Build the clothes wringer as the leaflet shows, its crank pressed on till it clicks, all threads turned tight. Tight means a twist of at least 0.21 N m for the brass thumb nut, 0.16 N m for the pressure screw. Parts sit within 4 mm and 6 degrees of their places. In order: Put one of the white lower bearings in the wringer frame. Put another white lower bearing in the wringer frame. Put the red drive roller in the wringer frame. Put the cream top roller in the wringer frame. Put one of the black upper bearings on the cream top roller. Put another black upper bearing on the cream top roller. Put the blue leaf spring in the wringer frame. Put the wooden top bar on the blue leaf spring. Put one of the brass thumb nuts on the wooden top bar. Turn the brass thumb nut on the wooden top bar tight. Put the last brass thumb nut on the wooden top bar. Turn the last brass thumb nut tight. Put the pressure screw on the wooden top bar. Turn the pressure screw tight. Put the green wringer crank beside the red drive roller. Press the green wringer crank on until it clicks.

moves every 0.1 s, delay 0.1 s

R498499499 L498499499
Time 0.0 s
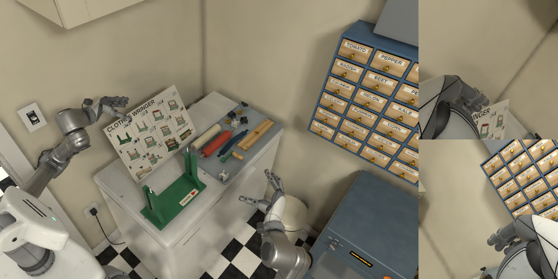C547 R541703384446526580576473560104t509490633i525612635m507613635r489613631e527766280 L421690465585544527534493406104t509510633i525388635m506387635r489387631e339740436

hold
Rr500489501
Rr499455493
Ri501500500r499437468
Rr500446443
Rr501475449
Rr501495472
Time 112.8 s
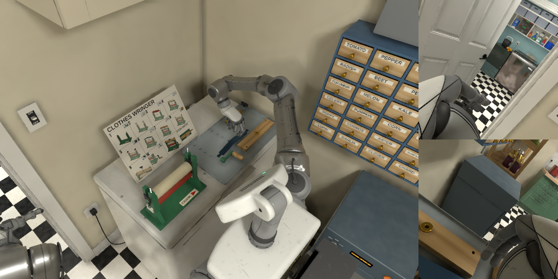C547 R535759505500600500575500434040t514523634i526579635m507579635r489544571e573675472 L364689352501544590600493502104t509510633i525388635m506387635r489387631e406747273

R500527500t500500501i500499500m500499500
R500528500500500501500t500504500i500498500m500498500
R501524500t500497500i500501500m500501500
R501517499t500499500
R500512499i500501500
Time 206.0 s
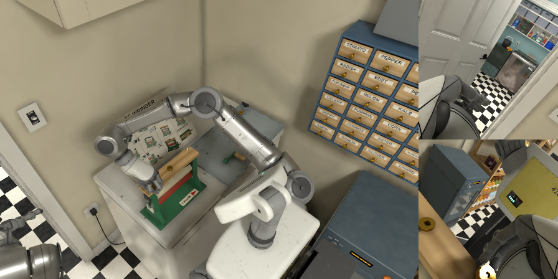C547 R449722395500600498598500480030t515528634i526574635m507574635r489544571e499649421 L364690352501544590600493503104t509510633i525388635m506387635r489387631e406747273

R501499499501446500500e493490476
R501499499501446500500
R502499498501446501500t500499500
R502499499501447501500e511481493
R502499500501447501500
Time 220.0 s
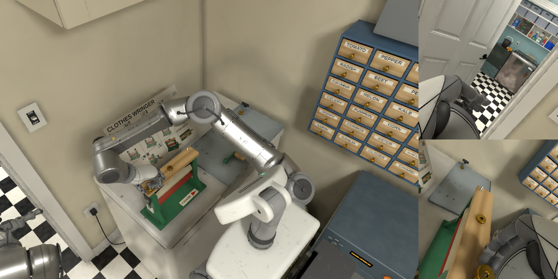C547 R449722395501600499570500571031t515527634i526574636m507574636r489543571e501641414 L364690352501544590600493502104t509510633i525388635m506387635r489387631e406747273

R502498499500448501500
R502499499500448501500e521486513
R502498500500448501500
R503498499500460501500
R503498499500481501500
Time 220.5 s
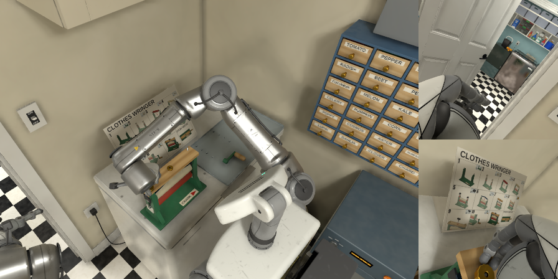C547 R449722395501600500482501598031t515527634i526574636m507574636r489543571e513634422 L364690352501544590600493502104t509510633i525388635m506387635r489387631e406747273

hold
hold
R501499499500500500500
hold
hold
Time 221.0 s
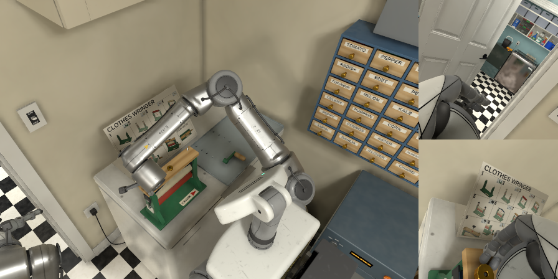C547 R449722395500600500473500596031t515527634i526574636m507574636r489543571e513634423 L364690352501544590600493502104t509510633i525388635m506387635r489387631e406747273

R502500500500501500500t501503500i500496500m500496500
R501500500500504500500t501505500i500494500m500494500
R501499500500511500500i500494500m500494500
R501499500500521500500t501504500i500498499m500495499
R501499500500535500500t501504500m500499499
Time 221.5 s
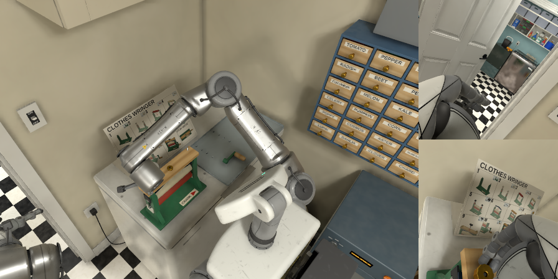C547 R449722395500600499485501599022t515531634i526570636m507569636r489543571e510635420 L364690352501544590600493502104t509510633i525388635m506387635r489387631e406747273

R501500500501546500500t501508498i499494498m500495498e476511479
R501500500501551500500t503525491i498485496m499487495r500500497
R501499500500551500500t505540481i497478492m499480490
R501499501500551500500t505542479i496476491m499479489r500500497
R501499502500552499500t505540481m499480490r500500497e485521502
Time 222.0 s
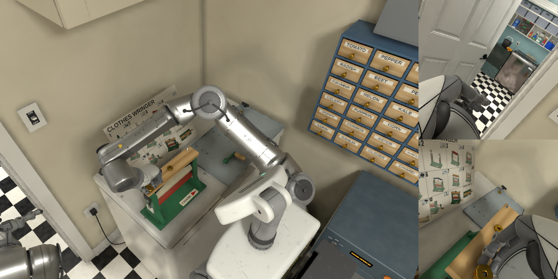C547 R449722394500600500567500574017t516534634i527568635m506566635r489543569e500642414 L364690352501544590600493503104t509510633i525388635m506387635r489387631e406747273

R501499502500552499500t504537482i495479492m499482491r500500497
R501499502500551500500t503533485i497481493m500485493r500500497
R502499502500552501500t502528489i498483495m501488495r500500497e502513519
R503499503500552501500t502524491i498485495m501489495r500501497
R503499503499552500500t501522493i497487496m500490496r500501497
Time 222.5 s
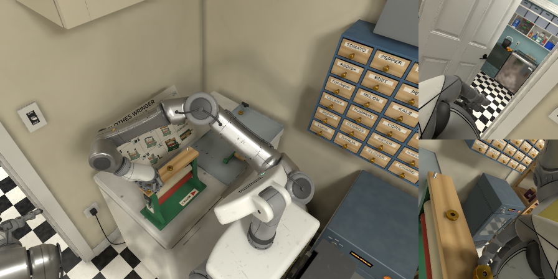C547 R448722395500600501599500486017t516533634i527568636m506566635r489543564e500649422 L364690352501544590600493502104t509510633i525388635m506387635r489387631e406747273

R503499503499552500500t501519494i498489497m500492497e520500528
R503499503500552500500t501517495i498490497m500493497r500501498
R504499502500552500500t500516495i498491497m500494497
R504499502499552501500t500516495r500501499e536487525
R504499502499552501500t501519494i498490497m500493497r499502499e539482520
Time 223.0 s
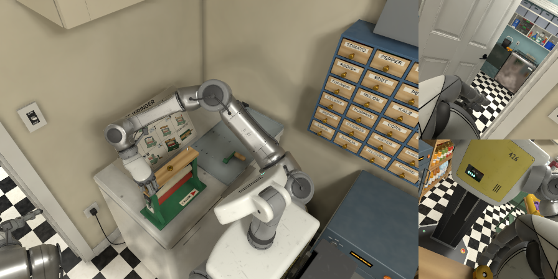C547 R448722395501600501543500410019t515532634i526567636m507566635r489545561e515644436 L364690352501544590600493502104t509510633i525388635m506387635r489387631e406747273

R505499501500552501500t502524492i498487496m500490496
R505499500500552501500t502528490i498485495m499488495
R505499500500552501500t502528490m499487495
R505499499500552501500t502528490
R503499499500552501500t502526490i497488496
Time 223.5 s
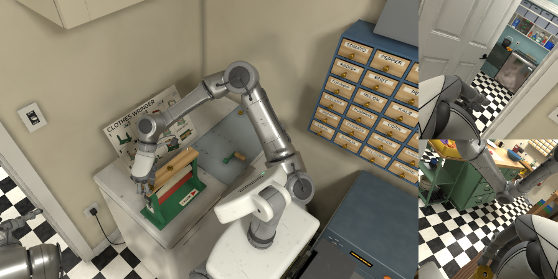C547 R449722395502600500449501414018t516533634i526565635m507568636r488547560e535631438 L364690352501544590600493502104t509510633i525388635m506387635r489387631e406747273

R502499501500549501500t501524491i498491497
R502499502501531501500t501523492i498494498m499486494
R501499502501512501500t501521493m500486494
Rt500518494i498496498m500484493
Rt500518494
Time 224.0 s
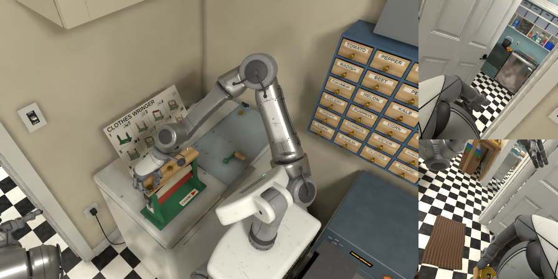C547 R450722394501600499411501455016t516535633i526563635m507571636r488547560e539622430 L364690352501544590600493502104t509510633i525388635m506387635r489387631e406747273

R501500501500500500500t500517494
Rt500517495m499484494
Rt500517494i499496499m499485494
Rt500518494m499484494
R502499500t500518494m499484493
Rt500518494
Rt500518494i499497499m499483493
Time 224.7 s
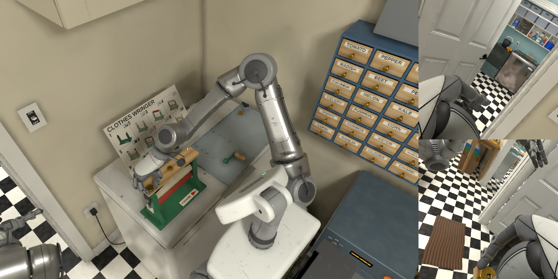C547 R450722394501600499411501455016t516534633i526563635m507570636r488547560e539622430 L364690352501544590600493502104t509510633i525388635m506387635r489387631e406747273

Rt500518494
R502499500t500518494
Rt500518494
Rt499518494
Rt499518494
Rt499518494
R501499501t499510497i499499499m500491496
R501499503500499501500t500501500i500499500m500499500
R500499504501494501500t500499500i500501500m500501500
R500499504501485501500
R500500503500475500500t500499500i500501500m500500499
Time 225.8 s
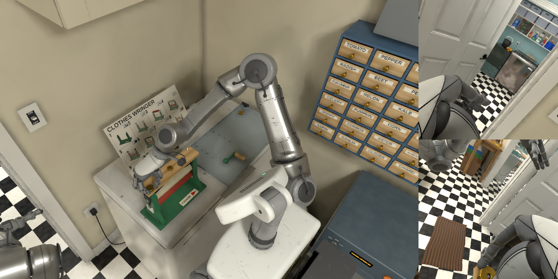C547 R450722394500600500415500448019t516533634i526564635m506572637r488547560e539624433 L364689352501544590600493502104t509510633i525388635m506387635r489387631e406747273

R500500503499463500500m500501500
R500499502499456500500t500497500i500504500m500504500
R501499501499454500500t499495500i499508500m500504500r500498505
R502499501499463500500t499494500i499509499m500501499r501497507
R502499500500481500500t500497500i499506500r501498508
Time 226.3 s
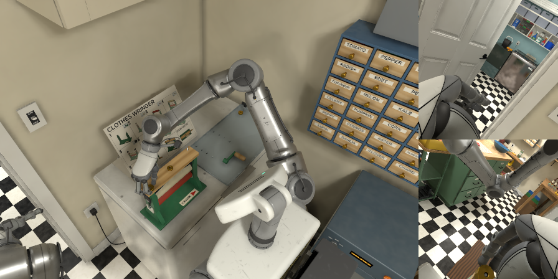C547 R449722395500600500470500405029t515528634i526571635m506576636r488546563e529638442 L364690352501544590600493503104t509510633i525388635m506387635r489387631e406747273

Rt500500501i500502500r500499506
Ri500499501m501499500r500499504
Rt500501500
Ri500499500r500500501
Rr500500501
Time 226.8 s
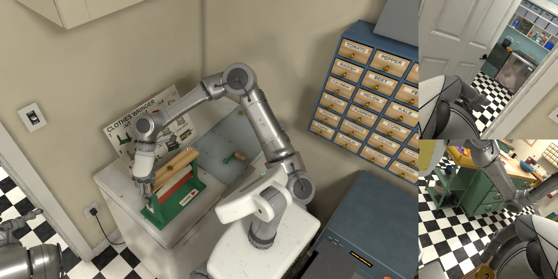C547 R449722395500600500480500402031t515527634i526575636m507574635r489543571e528638441 L364690352501544590600493502104t509510633i525388635m506387635r489387631e406747273

R500500500
hold
hold
hold
R501499500500501500500t500503500i500497500m500496500
R501499500500503500500t501504500i500495500m500495500
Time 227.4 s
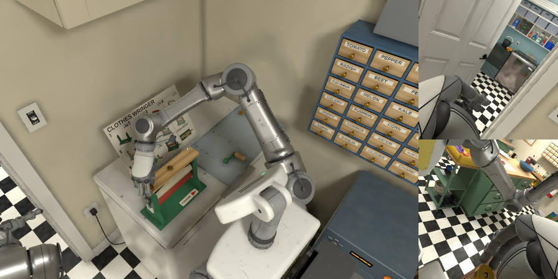C547 R449722395500600500480500402031t515527634i526574635m507574635r489543571e527639441 L364690352501544590600493502104t509510633i525388635m506387635r489387631e406747273

R502499500500511500500t501504500m500495500
R503499500500521500500t501504500i500495500m500495500
R503499499500532500500t500499500i500499500m500499500
R503498499500542500500t501517495i499492497m499492496r500500498
R502499499501546501500t504534486i498485494m499484491r500500497
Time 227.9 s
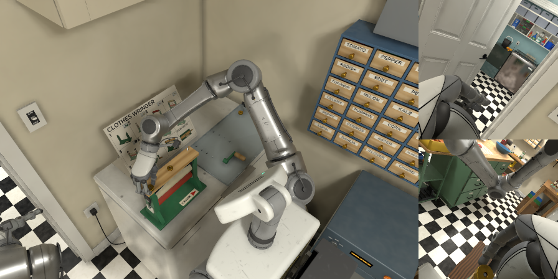C547 R449722395501600500444500417023t515530634i526569635m507570636r489543571e536631439 L364690352501544590600493502104t509510633i525388635m506387635r489387631e406747273

R502499500501543501500t505543479i497479492m498477488r500500497
R502498500500527501500t505542479i496481492r500500497
Rt505542479i495481492r500500497
Rt505541479m502481491r500500497
R501498500501501500500t504538482i496481493m503482492r500501497
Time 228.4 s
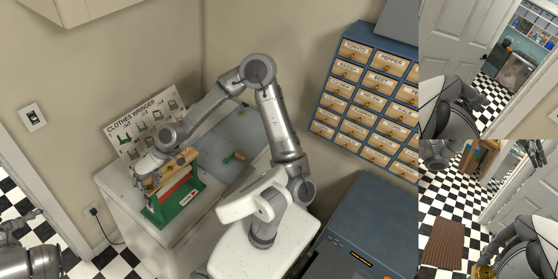C547 R449722395501600499411500454016t516534633i526566634m502566634r489543566e539623432 L364690352501544590600493502104t509510633i525388635m506387635r489387631e406747273

Rt503535484i496483494m503484493r500501497
Rt502532486i497485494m502485493r500501497
Rt501523491i497489496m501489495
Rt500508498i499496499m500496499r500500501
Rt500499500i499500500m499500500
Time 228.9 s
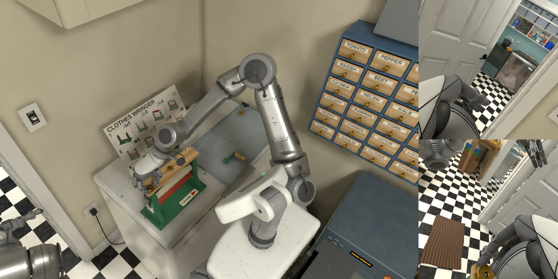C547 R449722395501600500411500454017t516533633i527567635m505567635r489544562e539622431 L364690352501544590600493502104t509510633i525388635m506387635r489387631e406747273

R501499500i500501500m499500500
Rm500501500
Rt500501500i500501500
Rt500499500i500503500m500503500
Rt499494500i499507500m500508500r500499503
Rt499494500i499508500m501507500r500499505
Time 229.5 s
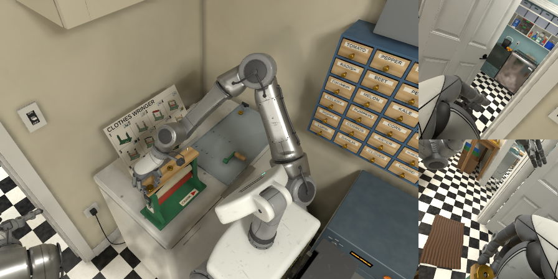C547 R449722395501600500411500455026t515530634i527572635m504571635r489544565e539622431 L364690352501544590600493502104t509510633i525388635m506387635r489387631e406747273

Rt499496500i499504500m502504500r500499505
Rt500499500i499500500r500500504
hold
Rr500500502
Rm501500500
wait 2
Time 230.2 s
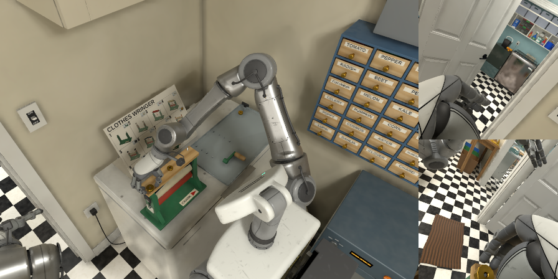C547 R449722395501600500411501455034t514526634i525575635m507576635r489543571e539622431 L364690352501544590600493502104t509510633i525388635m506387635r489387631e406747273

hold
R502499499
hold
hold
R502499500
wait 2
R502499500500499500500
R502499500500496500500t500507499i500497500m500497499r500500499
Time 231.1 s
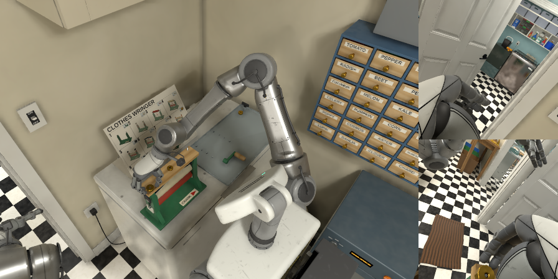C547 R449722395501600500411501454034t514526634i525575635m507576635r489543571e539622431 L364690352501544590600493502104t509510633i525388635m506387635r489387631e406747273

R501499500500488501500t500501500i500499500m500499500r500501500
R501499501500479501500t500504500i500498500m500498500
R501499501499465500500t500498501i500501501m500500501r500500501
R501499501499453500500i500501500
R501500502499449500500e469532513
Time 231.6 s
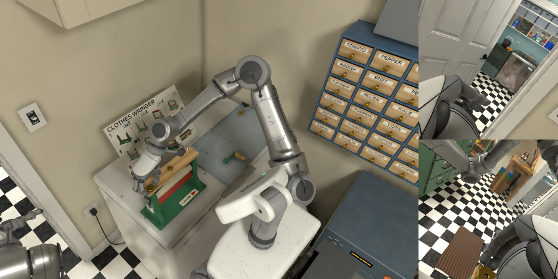C547 R449721395500600500446500416030t515528634i525574636m507574636r489544572e535633441 L364690352501544590600493503104t509510633i525388635m506387635r489387631e406747273

R501500501499451500500
R501499499499469499500
R502499499500490499500
hold
R503499500500500500500
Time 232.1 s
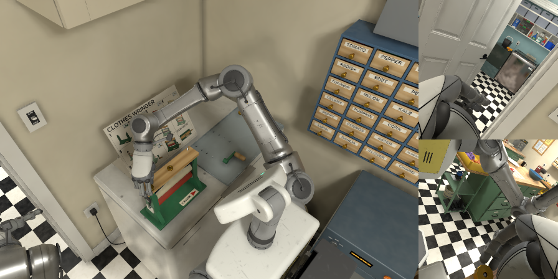C547 R449722395500600500490500401030t515527634i525574635m507574636r489543572e526640441 L364690352501544590600493502104t509510633i525388635m506387635r489387631e406747273

Rt500503500i500499500m500498500
R500499500500501500500t501506500i500496500m500494500
R501499500500504500500
R502499499500511500500t501505500i500496500m500494500
R503499499500521500500t500500499i500496500m500499499
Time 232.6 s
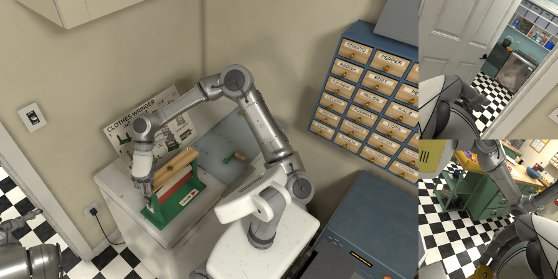C547 R449722395501600500482500402022t515531635i526570635m507569636r489543572e527639441 L364690352501544590600493502104t509510633i525388635m506387635r489387631e406747273

R503499499500535500500i500495500
R503499499501547500500t501511497i499497499m499494498r500500499
R503499499501552500500t503529491i498491497m499486495r500500497
R502498499501549501500t505542481i497483493m499478490
R501498501500531502500t506544477i497481492m499474487r500500497
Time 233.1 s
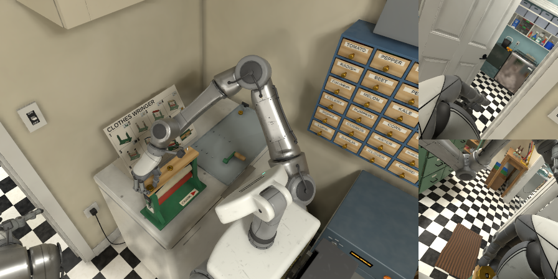C547 R449722395501600500416501446018t516534634i525565634m508570636r489543569e539625433 L364689352501544590600493502104t509510633i525388635m506387635r489387631e406747273

R500499502500512501500t505542480i498485494m498474487r500500497
Rt505539482i498488495m499475488r500500497
Rt504535484i498488495m507482491r500500497
R501499500500500500500t502531487i497489496m507484493r500501497
Rt502531487m504484493r500501497
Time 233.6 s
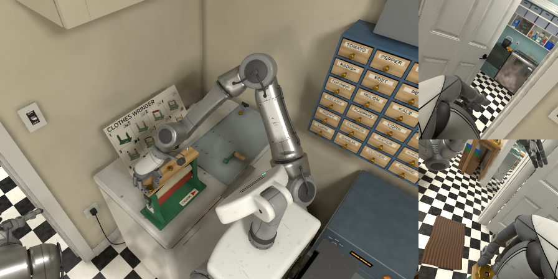C547 R449722395501600499411501454016t516535634i527566634m505568636r489544565e539623431 L364690352501544590600493502104t509510633i525388635m506387635r489387631e406747273

Rt502530487r500501497
Rt502531487m500483492r500501497
Rt502531487
R502499500500500500500t502531488r500501498
Rt502530488r500501499
Rt501530488m501482492
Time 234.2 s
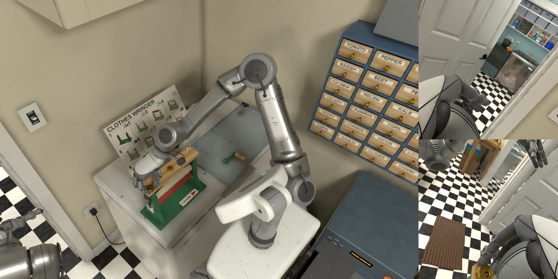C547 R450722395501600499411501454017t516535634i527567635m505569636r489547560e540623431 L364690352501544590600493502104t509510633i525388635m506387635r489387631e406747273

Rt501529488r500501500
Rt500514496i498494498m501492497
Rt500499500i499500500m499500500r500499500
Ri500501500r500499500
Ri500501500m500501500
Rt500500499i500501500
Rt500499500i500501500m501501500
Rt499495500i500505500m500505500r500500501
Rt499492500i499509500m501507499r500499505
Rt499494500i499509500m502506499r500497507
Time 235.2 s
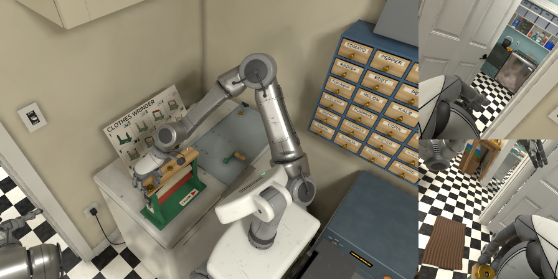C547 R450722395501600499411501454027t515530634i527572635m505574636r489546561e540623431 L364690352501544590600493502104t509510633i525388635m506387635r489387631e406747273

Rt500498500i499503500m502501499r500498507
Ri499498500m501498500r500499506
hold
hold
Rr500500501
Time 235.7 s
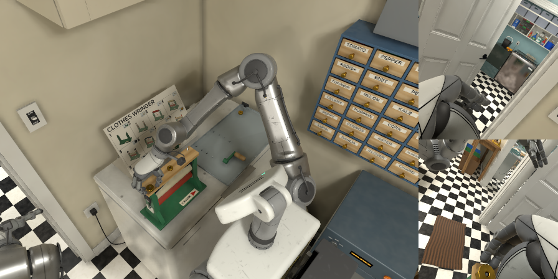C547 R450722395501600499411501454033t515526634i525575635m507575635r489543571e540623431 L364690352501544590600493502104t509510633i525388635m506387635r489387631e406747273

Rt500499500i500501500m500501500
R501492499
R501481499501501501500
R505476505501496501500
R511477514500489501500
R516485526500481502500
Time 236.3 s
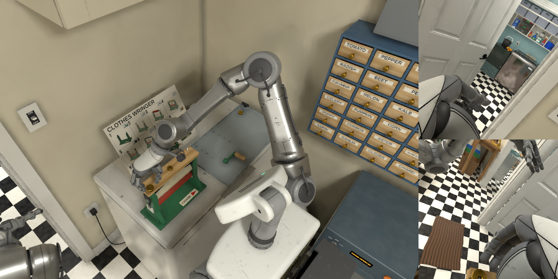C547 R451714396500600500413500450035t514525634i525576635m507576636r489543571e546620431 L364690352501544590600493502104t509510633i525388635m506387635r489387631e406747273

R521494534500474502500
R524499538499471501500e515535543
R524500538500470501500e512537540
R524501538500470501500e509537535
R525501537500470501500
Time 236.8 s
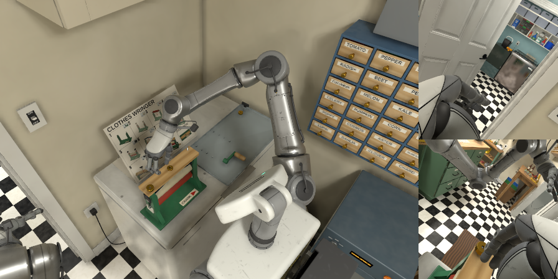C547 R461712415496600500448498414035t514525634i525576635m507576636r489543571e555637451 L364690353501544590600493502104t509510633i525388635m506387635r489387631e406747273

R525501538500470501500
R524500538500470501500
R524500538500470501500
R524501538500470500500
R524501538500470500500
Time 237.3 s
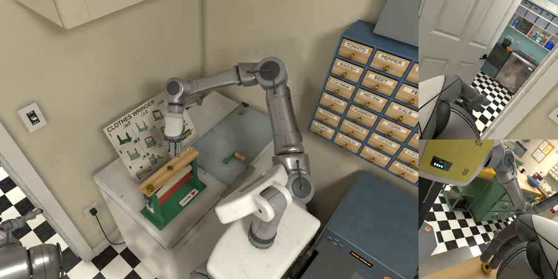C547 R474712436493600497502497400035t514525634i525576635m507576636r489543571e556647459 L364690352501544590600493502104t509510633i525388635m506387635r489387631e406747273

R524500537499470500500e487511504
R524500537499470500500e486509503
R524501537499470500500e486510503
R523503537500470500500e486509502
R523504537500470499500
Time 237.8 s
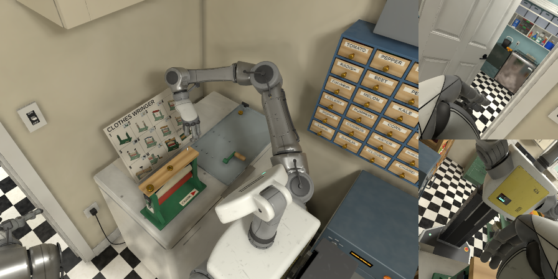C547 R486712456494599490555495417035t514525634i525576635m507576636r489543571e553652461 L364690352501544590600493502104t509510633i525388635m506387635r489387631e406747273

R522507536500470499500e487507501
R521511535499470499500e485498495
R522514535499470499500e484492492
R521515534500470499500e488496495
R521517533500470499500e493502499
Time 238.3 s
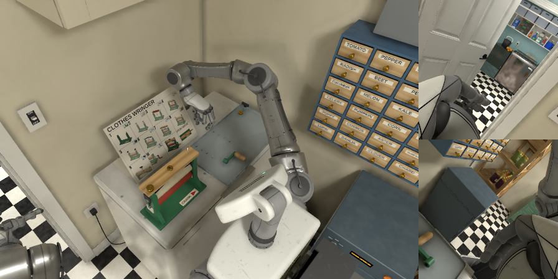C547 R498718476501599486591493459035t514525634i525576635m507576636r489543571e548651460 L364690352501544590600493503104t509510633i525388635m506387635r489387631e406747273

R521518534500470498500
R521518534500470498500
R521517534500469498500
R521517533500469498500
R521517533500470498500
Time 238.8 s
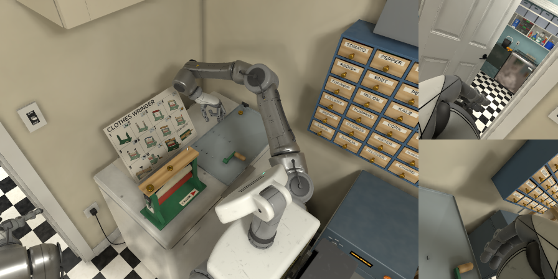C547 R509728495511598487598491515035t514525634i525576635m507576636r489543571e551653461 L364690352501544590600493502104t509510633i525388635m506387635r489387631e406747273

R521518533500470498500e512501503
R521518533500470499500e518504506
R521518533500470499500e526510509
R522518533501470499500e531515510
R522518533501469498500e533514508
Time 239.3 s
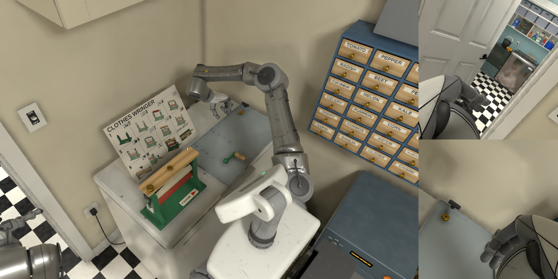C547 R520737514520598494575489565035t514525634i525576635m507576636r489543571e565656465 L364690352501544590600493502104t509510633i525388635m506387635r489387631e406747273

R521518533501469498500e535515507
R521518532502470499500e535514505
R521517532502470499500
R521517532502469499500
R522518532502470499500
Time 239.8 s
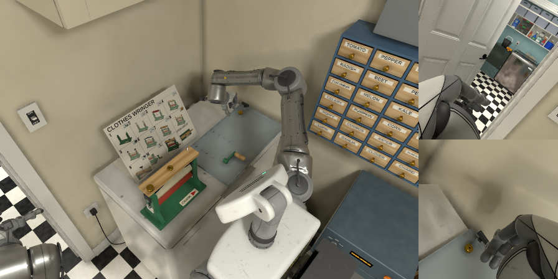C547 R531747533524597507528486595035t514525634i525576635m507576636r489543571e584663467 L364690352501544590600493502104t509510633i525388635m506387635r489387631e406747273

R522518532502470499500
R522517532502469499500
R521517531502470499500
R520516529502472500500
R517513524501477500500e517520501
